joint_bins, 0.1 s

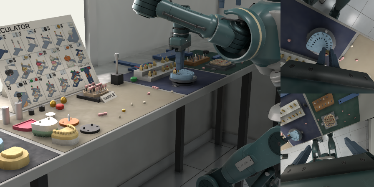R joints 143 38 -103 109 -44 97 -111, 325 -135 291, 0 0 -100, 0 -100 0, 110. L joints 123 48 -117 131 -75 75 -86, 333 171 75, 0 1 -100, -32 95 0, 13. Torso joints 271. Base. Camera -822 1534 553, 67 -67 -31, -70 -71 0

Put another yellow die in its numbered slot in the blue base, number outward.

128 128 128 128 128 128 128 255 128 128 126 128 126 126 129 19 128 128 128 128
